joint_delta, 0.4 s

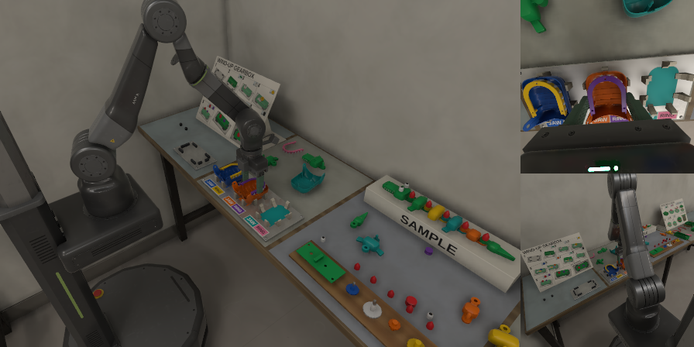R joints 20 43 97 0 40 -19, 465 -212 60, 0 0 -100, -1 -100 0, 68. Torso joints 442. Base. Camera -87 -967 815, 49 63 -61, 78 -62 -1

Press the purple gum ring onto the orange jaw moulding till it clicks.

R501507500500493499490 B500500500
